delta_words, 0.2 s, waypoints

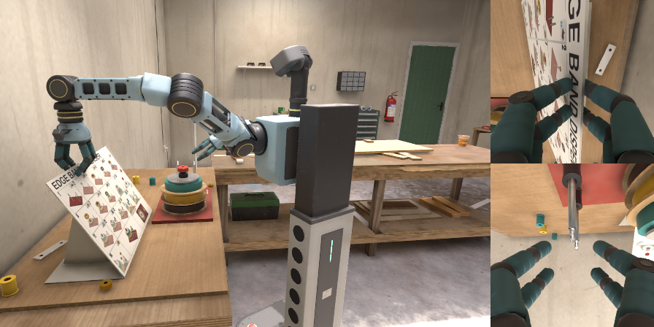R -204 298 1274, -81 59 -2, 2 0 -100, 46, tips 19 -31 131, 19 31 131, -19 31 131, -19 -31 131. L -462 236 785, 0 100 0, -99 0 -12, 0, tips 19 8 130, 19 -6 130, -19 -6 130, -19 9 130. Base. Camera 1322, 0 26 97, 100 -2 0

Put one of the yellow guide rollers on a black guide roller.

R right 0 open 1t500500500i500500500m500500500r500501500 L left 1 away 5 tipaway 0t500475483i500535473m500534473r500463471
